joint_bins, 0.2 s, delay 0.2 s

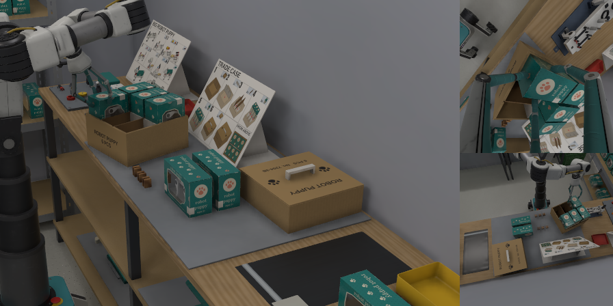R joints 100 -13 -101 99 -106 78 -82, 356 257 182, 37 11 -92, 88 27 39, 63, tips 0 -26 197, 39 18 199, -41 19 199. Torso joints 417. Base. Camera -202 -2076 1044, 38 83 -41, 91 -41 1

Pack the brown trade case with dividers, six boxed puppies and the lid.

128 128 128 128 128 128 128 98 128 127 128 130 129 127 127 130 128 128 128 128 128
